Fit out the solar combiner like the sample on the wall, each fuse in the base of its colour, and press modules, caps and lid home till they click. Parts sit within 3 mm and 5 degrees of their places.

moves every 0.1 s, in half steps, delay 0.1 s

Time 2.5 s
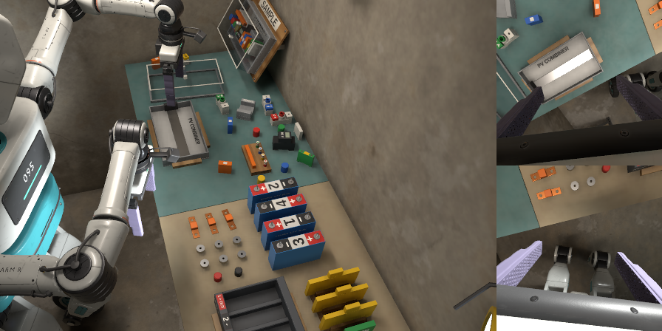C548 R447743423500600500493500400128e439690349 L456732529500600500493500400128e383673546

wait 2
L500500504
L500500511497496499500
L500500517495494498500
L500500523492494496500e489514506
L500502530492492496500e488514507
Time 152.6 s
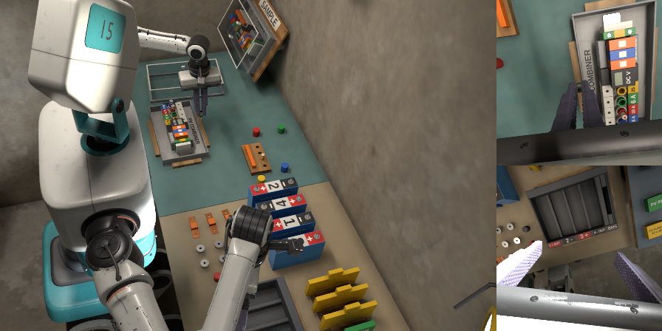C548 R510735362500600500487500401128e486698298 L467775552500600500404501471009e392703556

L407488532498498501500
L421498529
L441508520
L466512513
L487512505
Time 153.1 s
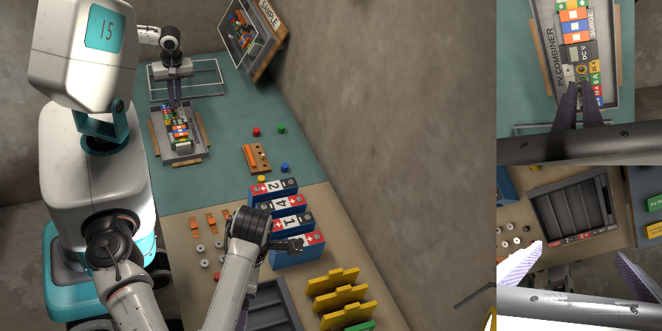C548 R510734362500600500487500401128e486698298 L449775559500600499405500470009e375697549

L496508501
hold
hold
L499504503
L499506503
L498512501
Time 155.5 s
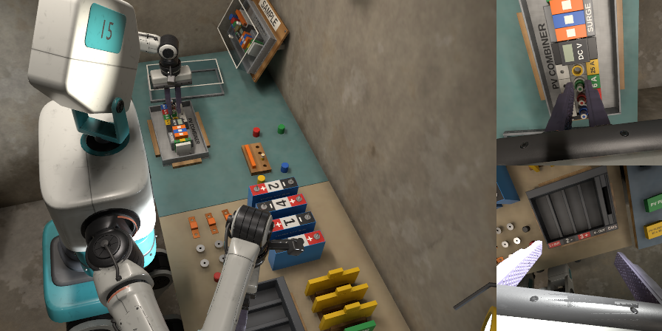C548 R510734362500600500487500401128e486697298 L449781559500600500405500470019e376698550

L559476463
L579492449
L590506443500502500500
L594510442
L593510440
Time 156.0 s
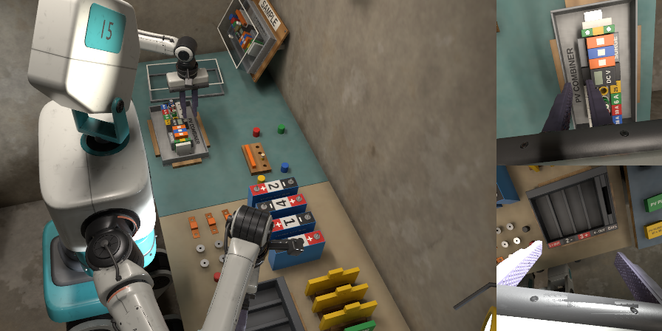C548 R510735362500600500487500401128e486697298 L468778547500600500404500470024e397705557

L593510440500502500500
L594512442
L595512441e608520492
L594512442e604520482
L594512442501502497500e604518474
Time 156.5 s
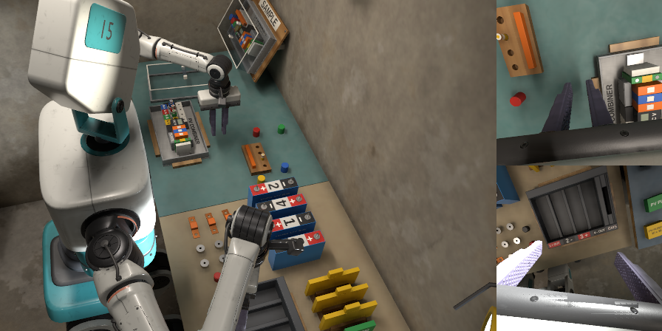C548 R510735362500600500487500401128e486697298 L494781530499600500404499471024e427712555

L589514441
L586510444
L571508455
L547506472
L523504487
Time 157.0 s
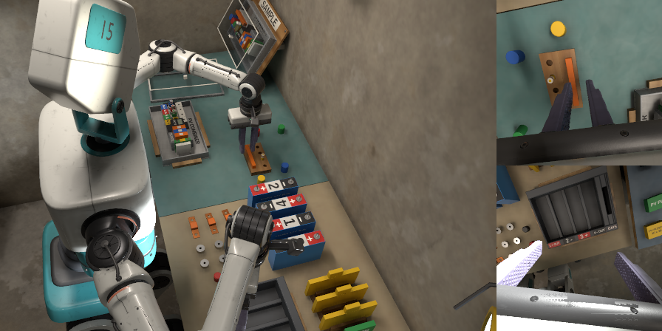C548 R510735362500600500487500401128e486698298 L516784516500600500404500472024e449716546

L509502495
hold
hold
hold
B504500500
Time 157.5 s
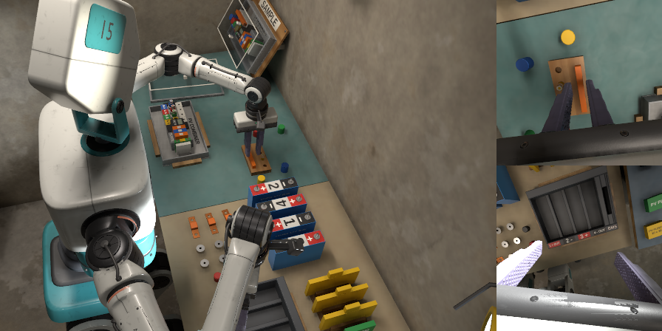C548 R510735362500600500487500401128e486698298 L518784515500600500404500472024e449716546

B515500500
B526500501
B528500501
B519500500
hold
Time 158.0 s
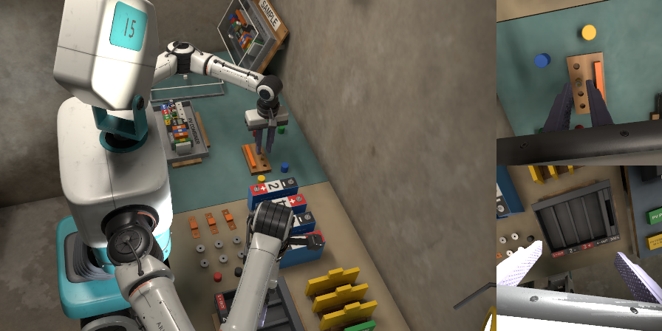C548 R521735366500600500487500401128e496698302 L529785518500600500404500472024e460716549

hold
hold
hold
hold
hold
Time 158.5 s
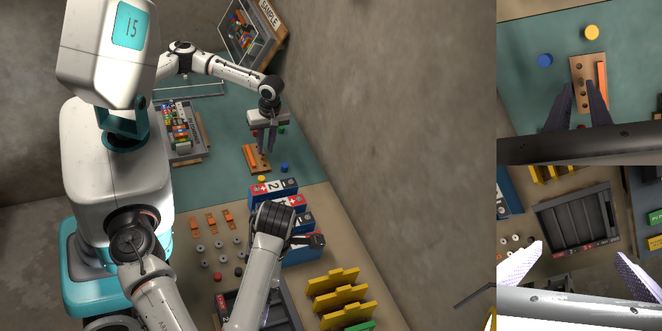C548 R521735366500600500487500401128e496698302 L528784518500600500404500472024e459716549

L496514500
L494526500500502500500
L496530500
L498524501
L500518500
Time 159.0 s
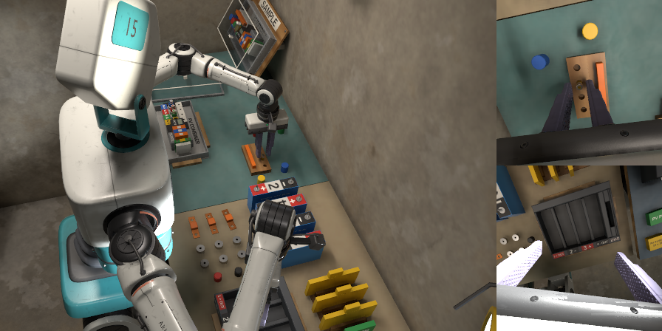C548 R521735366500600500487500401128e496698302 L527790518500600500404500473024e459719549

L500510500
hold
hold
L500500500500500500476
hold
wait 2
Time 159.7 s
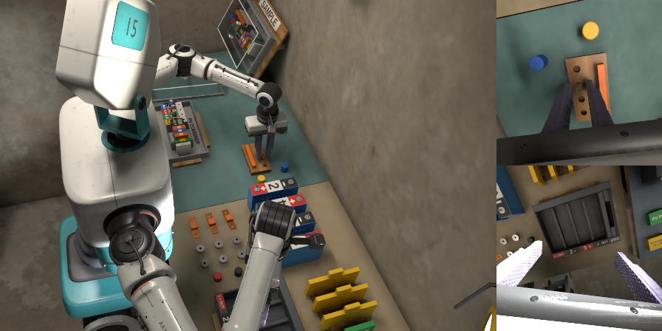C548 R521735366500600500487500401128e496698302 L527791518500600500404500473016e459719549

hold
hold
L500498500
L500486500
L496472501
L482460509
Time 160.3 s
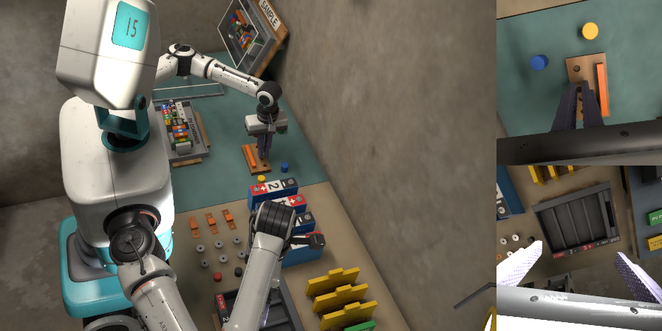C548 R521735366500600500487500401128e496698302 L527788518500600500404500473009e458718549

L463454516
L436462528
L416474538499498503500
L405482542
L402484541501498502500
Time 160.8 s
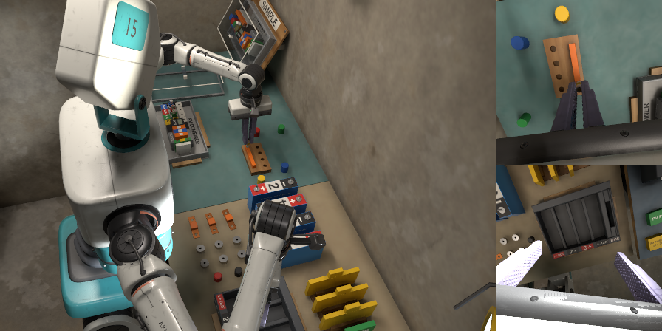C548 R521735366500600500487500401128e496698302 L508779526501600500404501472009e440713558

L403486543
L401486543
L401486543499498503500
L403484543
L403484543
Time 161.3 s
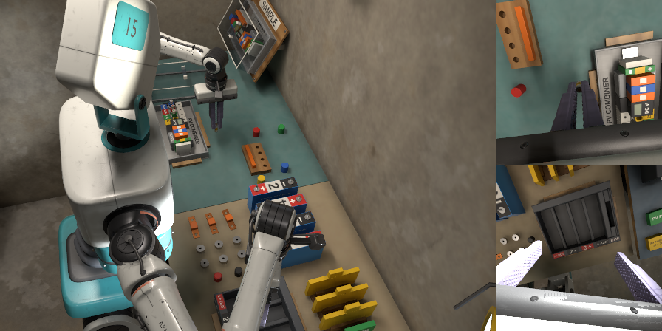C548 R521735366500600500487500401128e496698302 L481775538500600500404501470009e409706560

L403486543
L403488543500498500500
L405492542e398470455
L418504537e417480456
L438514527
